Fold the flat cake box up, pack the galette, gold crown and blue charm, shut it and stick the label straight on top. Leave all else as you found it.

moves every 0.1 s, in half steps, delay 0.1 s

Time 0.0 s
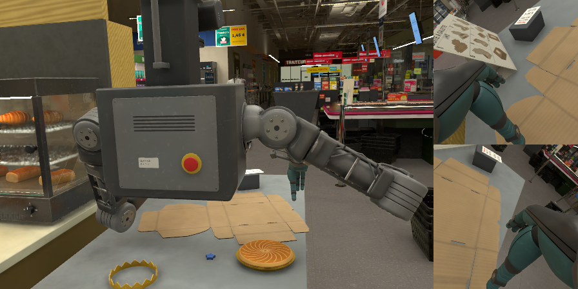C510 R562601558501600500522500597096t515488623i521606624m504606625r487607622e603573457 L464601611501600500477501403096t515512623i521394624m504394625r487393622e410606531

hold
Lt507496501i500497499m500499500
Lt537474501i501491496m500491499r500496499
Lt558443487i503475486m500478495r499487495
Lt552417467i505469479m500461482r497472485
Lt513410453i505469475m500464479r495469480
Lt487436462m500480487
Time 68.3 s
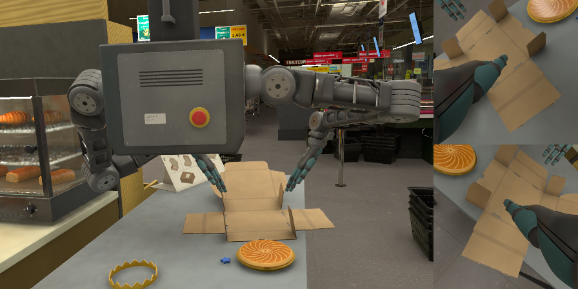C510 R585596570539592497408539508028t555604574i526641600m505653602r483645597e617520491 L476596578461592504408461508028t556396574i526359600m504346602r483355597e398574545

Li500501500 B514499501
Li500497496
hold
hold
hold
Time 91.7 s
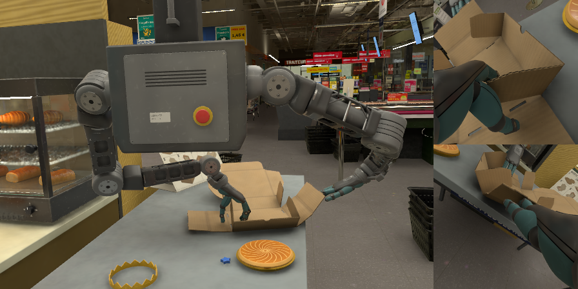C510 R607624573487599503403487521029t556604574i527645592m505651605r483645597e611540496 L508628564488599498401488490057t515490624i521419625m504416625r487417622e402578543

R439472492504500515500
R435472497502500517500i501501500e506482485 Li500491500
R438476504502500517500i501501500e504488491
R442478504502500517500i500501500 Lm500500501
R443484503504500515500m500503497
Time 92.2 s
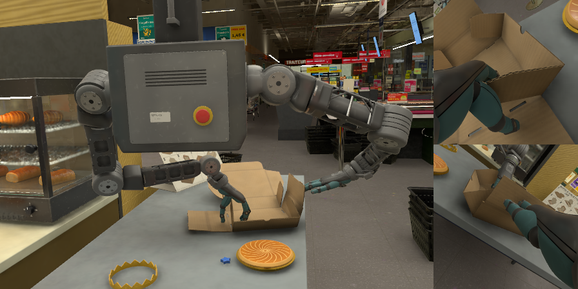C510 R590617573473596506406473521029t555604574i527646593m504650606r483645597e612537492 L508628564488599498401488490058t515490624i521417625m504417625r487417622e402578543

R446490499503500512500i500499503m500503496 Li501492500
R448498496502500511500i500498503m500504495
R451504496502500511500 Li501493500
R454514495m500502496
R456522495m500502496
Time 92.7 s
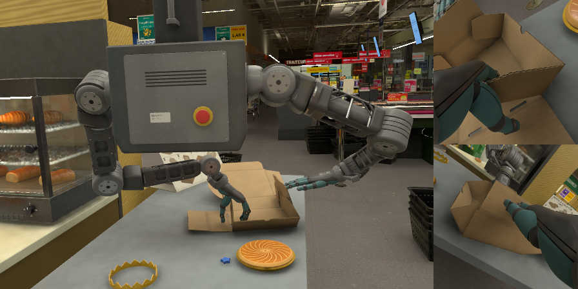C510 R577617573464593508409464520030t555604574i527644596m504654602r483645597e611540489 L508628564488599498401488490058t515490624i521416626m504417626r487417622e402578543

R465528494499500492500 Lm499500500
R472532494496500482500m500502497 Li500494500
R484524495498500483500m500498502
Ri499499501m501494507
hold
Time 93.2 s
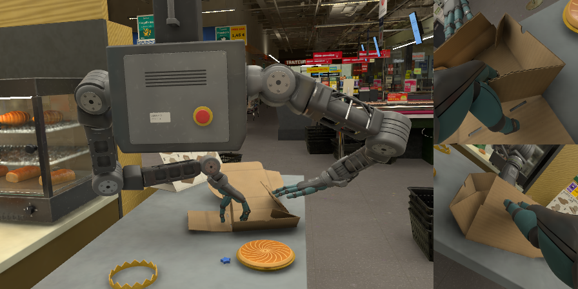C510 R571622572472596507406471521032t555604574i527645595m504658595r483645597e610541489 L508628564488599498401488490058t515490624i521416625m504417625r487417622e402578543

Rm501495507
Ri500498502m500496507 Li500495500
R507490498i500500501m500495507
R511472498
R506464499 Lm501500500
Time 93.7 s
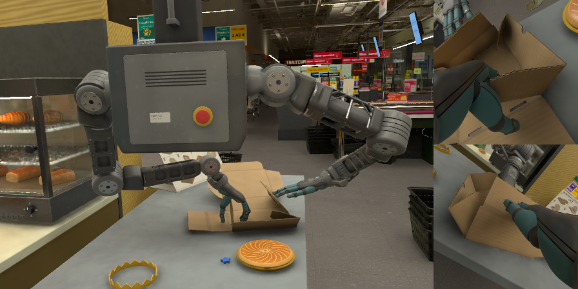C510 R571621572472596507406471521030t555604574i527644597m504655600r483645597e611541489 L508628564488599498401488490058t515490624i521416625m504417625r487417622e402578543

R490468497m501497503e513464502
R475484497498500499500m501498502 Li500495500
R468502496500500497500i500500499
R466516495500500497500m501500501 Li499496500
R469524495498500496500i500500499
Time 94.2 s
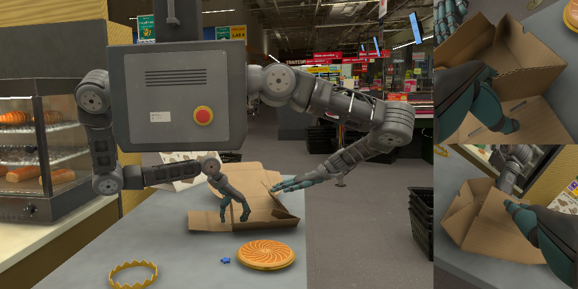C510 R567616571474596506406473521027t555604574i527643597m504649606r483645597e613535489 L508628564488599498401488490058t515490624i521416625m504417625r487417622e402578543

R475530497499500494500m501502498
R480532497499498492500
R487524498m501501499 Lm500499500
Rm501502498
R497504498 Li500496500
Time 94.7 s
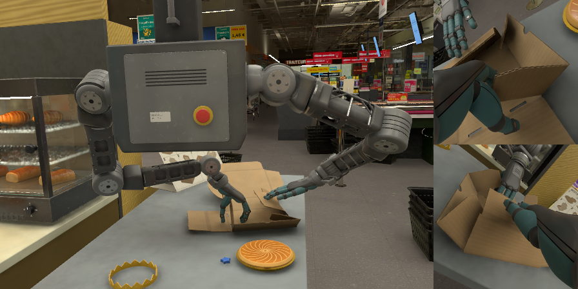C510 R563623571477597505405477521029t555604574i527643596m504652603r483645597e611539490 L508628564488599498401488490058t515490624i521417625m504417625r487417622e402578543

Lm499499500
Rm502501499
Lm499499501
R500502497500500497500
R507506500497500490500 Li500497501
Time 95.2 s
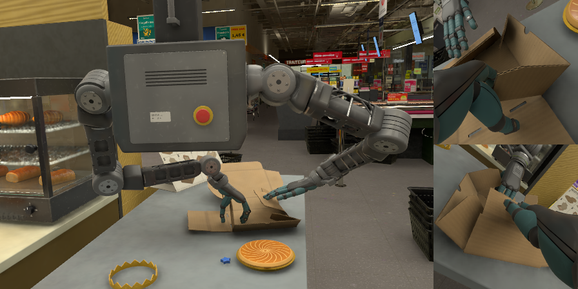C510 R562623571477597505405477521030t555604574i527643596m505655601r483645597e611540490 L508628564488599498401488490058t515490624i521417625m504417625r487417622e402578543

R517508500496498485500m501499501
R523506502496498482500i500500501 Lm500499501
R527504500496500482500m499495505
R530502500495500479500i500498502m499494507
R530504500495500479500i500497504m498494507 Lm500499500
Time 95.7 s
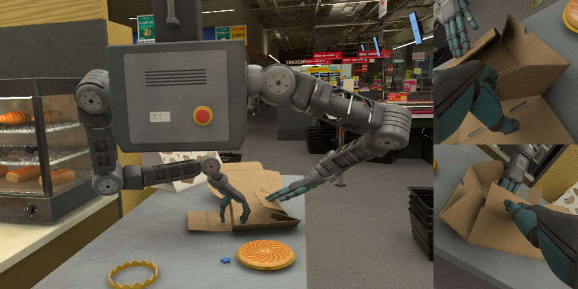C510 R568623571490599502403490521033t555604574i527646594m506659594r483645597e613536491 L508628564488599498401488490058t515490624i521417626m504417626r487417622e402578543

R522506501496500485500m498492510
R511506498i499496505m498490512
Ri499497504m497489513
Ri499497504m497488514r500498502 Li500498500
R508506496498502496500m497488514r500499501 Lt500494500i500504500m500506500r500506500
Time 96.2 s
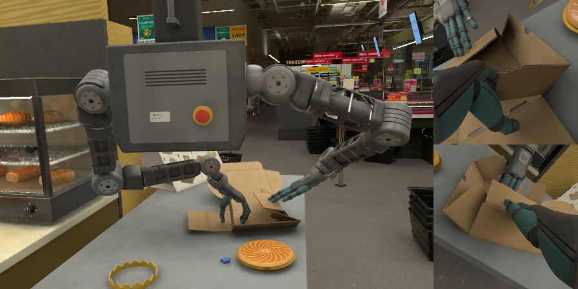C510 R570623572494600502402494521033t555604574i527646594m506659594r483646597e613535492 L508628564488599498401488490058t515490624i521416626m504417625r487417622e402578543

R505498496501502506500i499496504m497487515 Lt500488500i500511500m500512500r500512500
R507488498502502517500i499496505m497487515 Lt500488500i500512500m500512500r500512500
R517482500503502522500i499498502m497490511 Lt500489500i500512500m500512500
R530480503503500520500i500500499m499492508 Lt500497500i500512500m500505500r500506500
R545482506504500515500i501502497m500495505 Lt500497500i500506500m500504500
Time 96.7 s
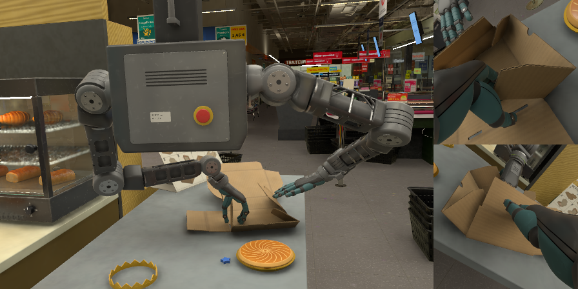C510 R573619572478597505405478521025t555604574i526641601m502647608r483645597e613535490 L508628564488599498401488490031t515476625i521428625m504432626r487430622e402578543

R557486507503500512500i501503496m501497503e500500503 Lt499500500m500501500
R562494506502500511500m501498502 Lt501489498i500505499m500504499
R562500506m501500500 L494508498t502478494i499511497m500507498
R560506507500500503500m501507493 L494496498t502475492i499513496m500507497
R561510508500500503500m501508492 L494474501502498501500t501487496i500508498m500503499
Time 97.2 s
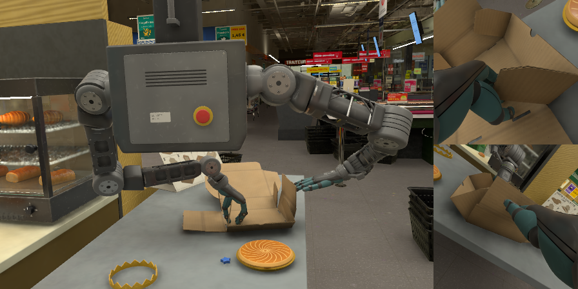C510 R588617573470595507407469520024t555604574i527641600m503645610r483645597e612538492 L507628564486599498401486490003t517458620i520441623m504438624r487433622e402578543

R563510509500500503500m501508492 L493442512503498492500t498515504i501493502m500495501
R557510507 L487422525502496484500i501491503m500494502e465484517
R534506505 L483434527499496484500e466484515
R510504503500500500500 L491468516
hold
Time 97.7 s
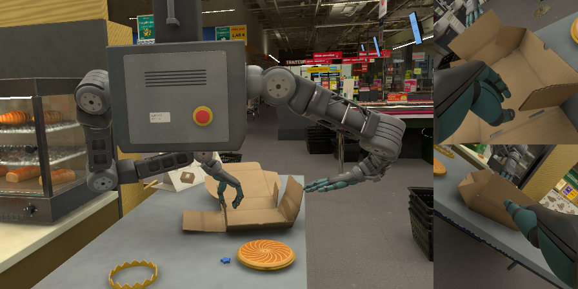C510 R599619575468595507408467520028t555604574i527641600m504653602r483645597e610543496 L505614569496600499401495487023t515472624i521434625m504434625r487433622e397575545

hold
hold
L499500502
hold
L497486508500500497500
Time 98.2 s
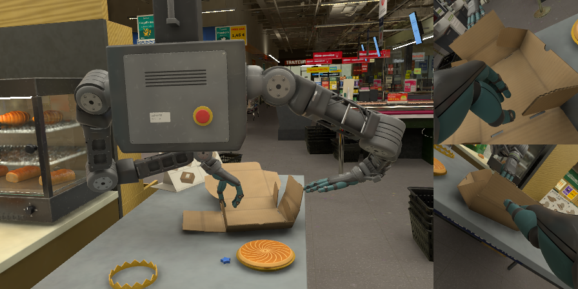C510 R599619575468595507408468520028t555604574i527641600m504653602r483645597e610543496 L505614568496600498401495487024t515473624i521434625m504434625r487433622e397575546

L489466522499498492500
L482456544493496490500
L480454564484496488500
L479458579480496487500
L477464585478496489500
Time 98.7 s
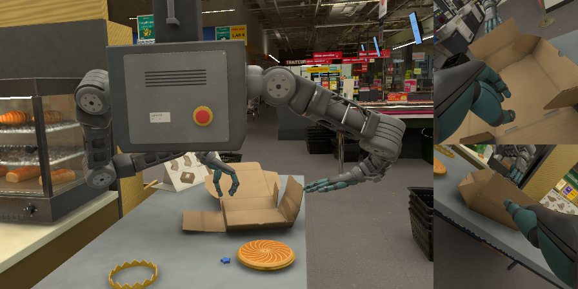C510 R599619575468595507408468520028t555604574i527641600m504653602r483645597e610543496 L501603581505599489401503484024t515473624i521434625m504434625r487433622e393571550

L476468587476496489500
L477466588476496489500
L482482574479496492500
L489506549485498494500
L496518522491498496500
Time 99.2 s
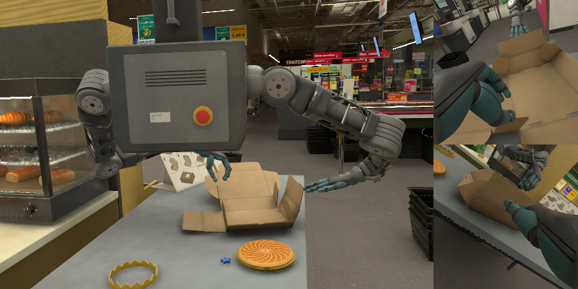C510 R599619575468595507408468520028t555604574i527641600m504653602r483645597e610543496 L497597600512595470402507481024t515473624i521434625m504434625r487433622e396566557

hold
hold
L498504499500500500500
L488518493500504500500
L478536486500506500500
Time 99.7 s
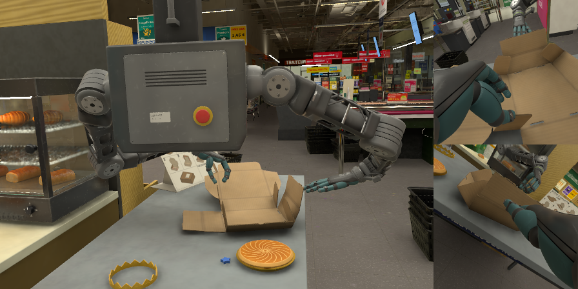C510 R600619575468595507408468520028t555604574i527641600m504653602r483645597e610543496 L496601601514594468402508481024t515473624i521434625m504434625r487433622e397567557

L484548481
L498548483
L506528489
L502510497
hold
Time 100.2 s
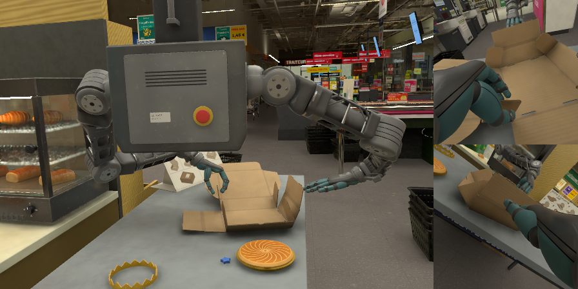C510 R600619575468595507408468520028t555604574i527641600m504653602r483645597e610543496 L494609598513594468402508482024t515473624i521434625m504434625r487433622e395569554

hold
L501506498t500495500i500504500m500504500r500506500
L504514495
L502514494i500504500m500505500r500506499
L501510496t500496500i500505500m500505500r500506499
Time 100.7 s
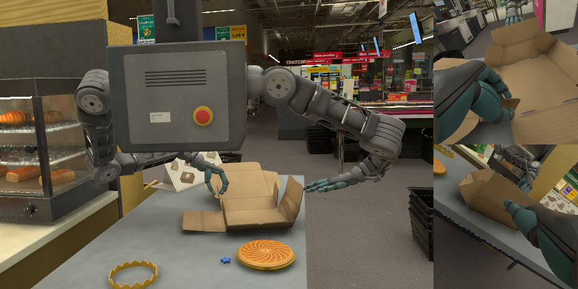C510 R599619575468595507408468520028t555604574i527641600m504653602r483645597e610543496 L495611597513594468402508482016t515468624i521437625m504437625r487438622e396570553

L501506498m500504500r500506500
L501504498t500497500i500505500m500505500
Lt500497500i500505500m500505500r500505500
Lt500496500i500505500m500505500
Lt500501500i500505500m500505500r500501500
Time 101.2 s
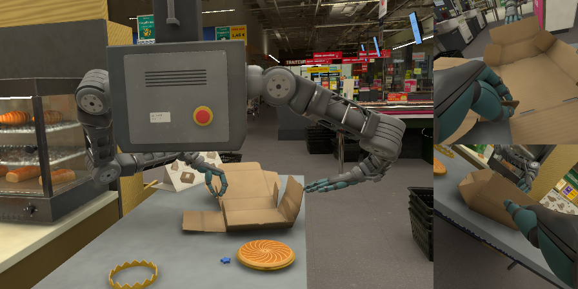C510 R599619575468595507408468520028t555604574i527641600m504653602r483645597e610543496 L495612597513594468402508482006t515465624i521444625m504445625r487444622e396570553

Li500505500m500505500
Lt501495499i500502499m500500499r501502499
Lt501487497i499504498m500501499r501503499
L501502498502500501500t502481494i499506496m500502498
L504502488513500502500i499506497m501505497r500504498
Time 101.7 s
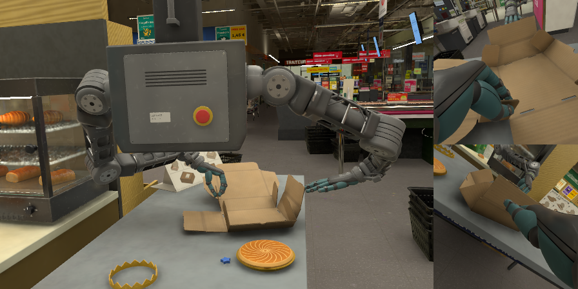C510 R599619575468595507408468520028t555604574i527641600m504653602r483645597e610543496 L495612596513594468402508483000t515462624i521449624m504446625r488445622e396570553

L508504476528500503500i499508497m501507497
L509506467533500502500
L511508468535500503500
L511512471535500503500t501486495i500509496m500505498
L511514471535500503500
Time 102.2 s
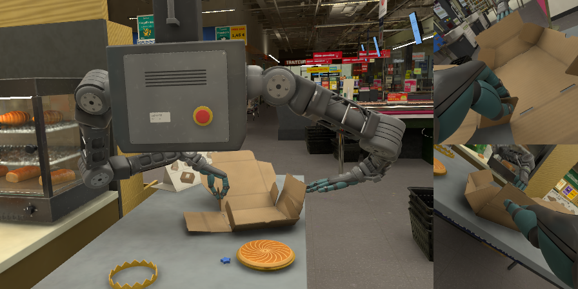C510 R599619575468595507408467520028t555604574i527641600m504653602r483645597e610543496 L497614591511599493402510485000t515461624i520448625m504448625r487447621e391572548

L509518472535500503500
L509520472534500505500
L507522473532500504500t500486495r501500500
L506524475530500503500
L503526475526500502500
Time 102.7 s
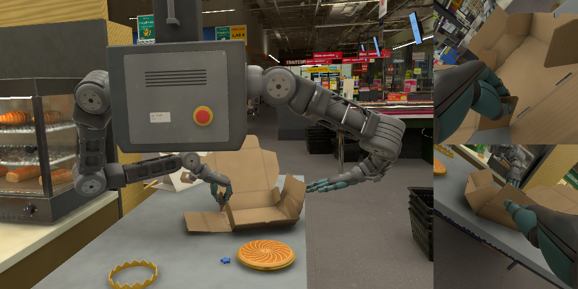C510 R599619575468595507408467520028t555604574i527641600m504653602r483645597e610543496 L499618584509596527401512489000t515461624i521448625m504448625r488447621e388577537

L502530477519500502500
L503532480510500503500
L500534483
L501536486
L500536487
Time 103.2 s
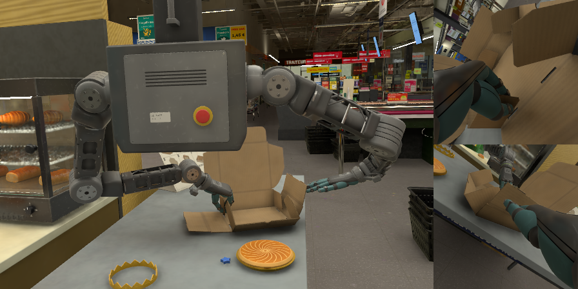C510 R599619575468595507408468520028t555604574i527641600m504653602r483645597e610543496 L500624580508593536401512490000t515461624i521448625m504448624r488447621e388579531

L499526492
hold
hold
R494496518500498503500 L498508499
R487494538500494503500 L498510499
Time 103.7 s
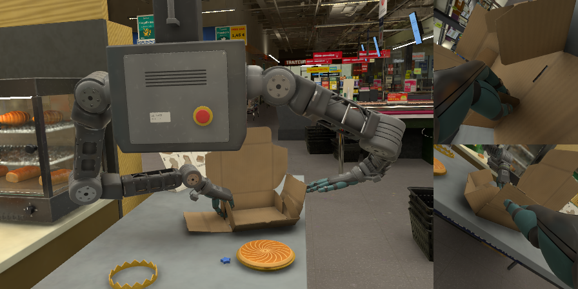C510 R599618576468594507408467519028t556604574i527641600m504653602r483645597e609544498 L500627579508593536401513490000t514461624i521448625m504448624r488447621e388580529

R481492548500490503500 Lt503486495i499510496m500504498r499500500
R482492544500490503500
R480492540500492503500
R478492533500494503500
R470490517 L497510500
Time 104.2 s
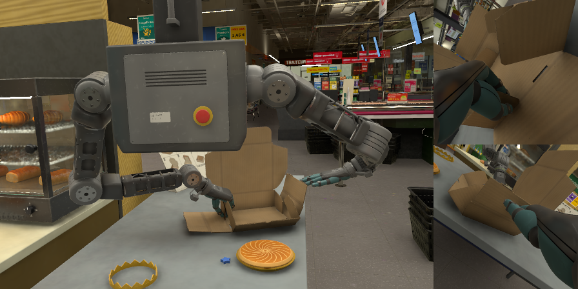C510 R595617587465593505407464512028t555604574i527641600m504653602r483645597e605549508 L500627579508593536401513490000t514461624i520448625m504448624r487446621e388580529

R460486500
R457486491
R458490489
R462496491500500503500
R464500491
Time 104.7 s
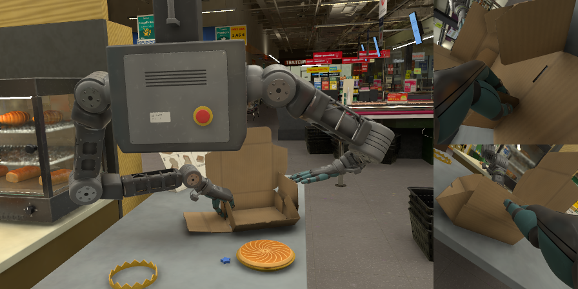C510 R584614587465593505407464512028t555604574i527641600m504653602r483645597e606549505 L500627579508593536401513490000t514461624i520448625m504448624r487446621e388580529

R463502493m500500499e504496488
R466500492500500503500
R479500495 Li500511495m501503499r501501500
Rm501500500
Rm501501500
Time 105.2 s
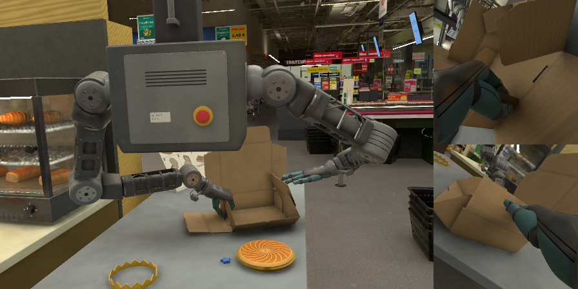C510 R577614586463593505408462512028t555604574i527641600m504653602r483645597e606549502 L500627579508593536401513490000t514461624i520448625m504448624r488447621e388580529

R498500499
R494502498
R479508495m501500499
R463518490m501500500
R457526488500500497500m501500499
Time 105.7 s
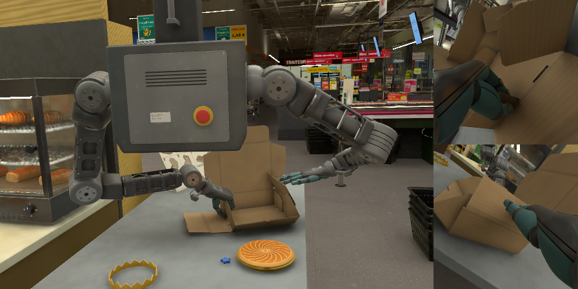C510 R573615585462592505408462512029t555604574i527641600m504654601r483645597e606550501 L501627579508593536401513490000t514461624i521448625m505448624r488447621e388580529

R457532488499498494500i500502497m501500500
R464534491498498486500i500503497
R474536491497500480500m501499502
R485526494499500484500i501502497m501498502
Rm501497503 Lt502487496i499513494m500501500
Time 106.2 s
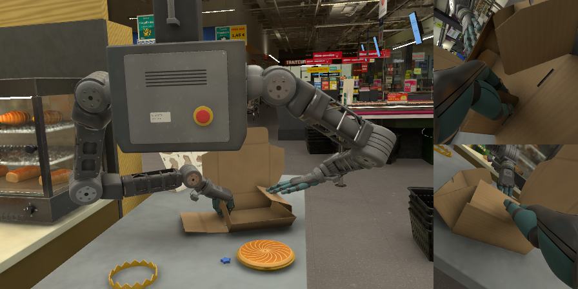C510 R566623583471596504405470512030t555604574i526643598m505655600r483645597e605551500 L500627579508593536401513490000t515461623i521447625m505449624r488447621e388580529

Ri501501498
Ri501501497m500497503
R498506496i501501497
R498510496498500496500i501501496m500497504 L496508499
R498514496m500498503 L497506498
R498516496i501500496m500497504 L497504498
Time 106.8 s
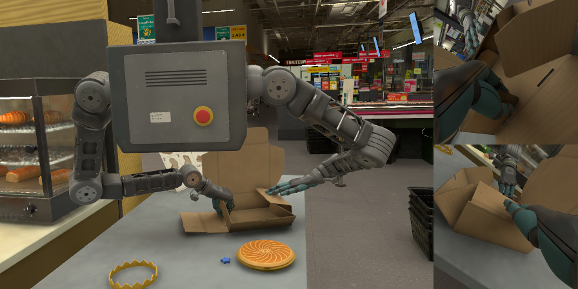C510 R566623583470595504405470512031t555604574i527644595m505655599r483645597e604552500 L500627579508593536401512490000t515461624i521447625m505448625r488447621e388580529

R498516496i501501496m500496506
Ri501500500m500495507 L498504499
Ri500503499
Ri499499504m500495506
Ri499500502m500494507r500499502
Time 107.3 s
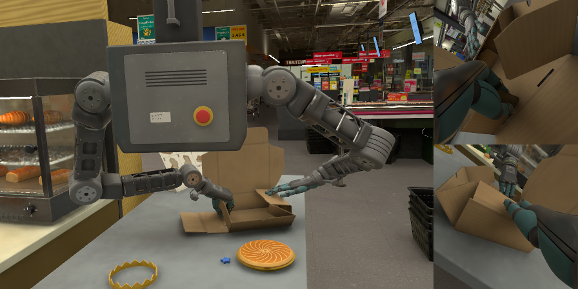C510 R566624583470595504405470512032t555604574i528646592m504656599r483646596e604552500 L500627579508593536401512490000t515461624i521447625m505448625r488447621e388580529

Ri499497504m500494507
R500508497m500493507
Rm500493507r500499500 Lt501493498i499508497m500501500
Rm500495505 L498502499t500499500i500501500m500501500
Rm500494506 Lt500502500i500498500m500498500r500498500
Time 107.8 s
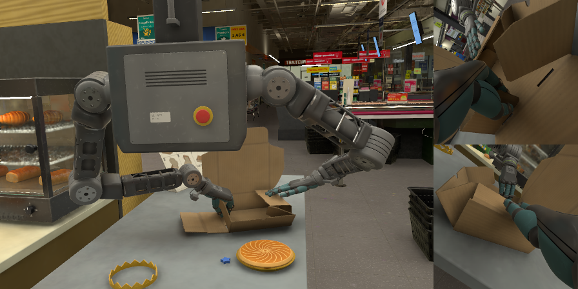C510 R565624583470595504405470512029t555604574i527643596m504652604r483644599e604552500 L500627579508593536401512490000t515461624i521447625m505448625r488447621e388580529

Rm501497502 Lt500504500i500496500m500496500r500495500
Rm501497501 Lt500509500i500490500m500493499r500489500
Rm501498500r499503496 Lt500513500i500487500m500488500r500488500
Rm501499499 Lt500508500i500491500m500489500
Rm501498499r500502496 Lr499495501
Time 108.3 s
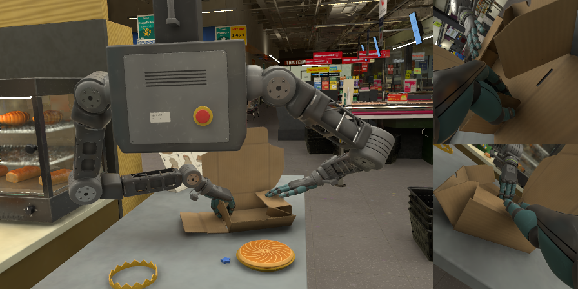C510 R565625583471596504405471512029t555604574i527643596m504652602r482644599e604552500 L500627579508593535401512490023t515473624i521434625m505437625r488435621e388580529

Rm500497501r500502496
Rr500502496
Rm500498502r500501496
Rm500498503r500501496
Rr500501495 L500498500
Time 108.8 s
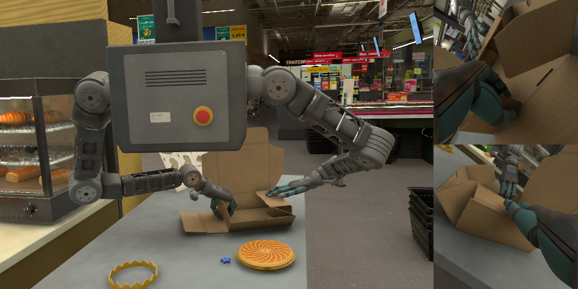C510 R565625583471596504405471512029t555604574i527644596m504653600r482645596e604552500 L500627579508593535401512490025t515473624i521433625m505434625r487433622e388580529

Rr500501498
Ri500499501m500497504r500501500 L497484500494498498500
Rm500497505r500501500 L493456502482494497500
Ri500499502r500500502 L489434504474490495500
Rr500498504 L489428504471490496500
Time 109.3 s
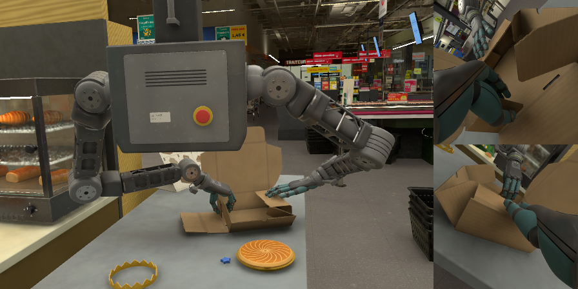C510 R565625583471596504405471512030t555604574i526644596m504654600r482647594e604552500 L499621579508596528402512486025t515473624i521433625m505434625r487433622e387579531

Rm500496505 L490430497471490496500
Ri501499501m500496505 L492434491475490497500
Rm500496506 L495444474484492498500
Rm500496505 L500460450499494502500
L504474428510498503500
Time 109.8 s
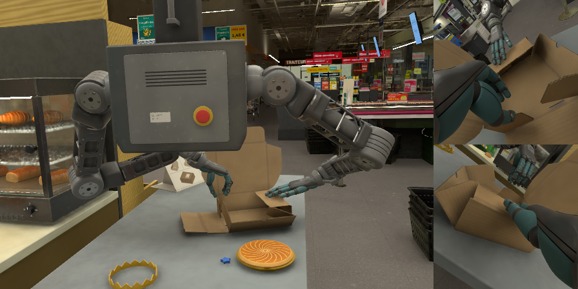C510 R565625583471596504405471512030t555604574i527643597m505654602r482645597e604552500 L497603573509599510404511475025t515473624i521433625m505434625r487433622e386578534

Rm500493508 L508484412519500504500
Ri499500499m500498502 L511494411524500505500
L512504420522500504500
Rm500499500 L509508442516500505500
Rm500499500 L503504472
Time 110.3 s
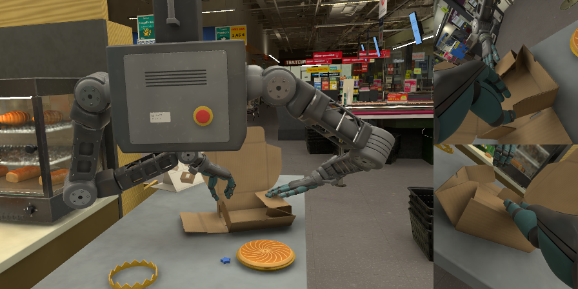C510 R565625583471596504405471512028t555604574i527643597m504652604r482645598e604552500 L499602554506596526404512476025t515473624i521433625m505434625r487433622e386581523

Ri500501500m500499500
Rm500499500 L500500500
Rm500499499
Rm500499499 L500512500
Rm500499498 L496532505
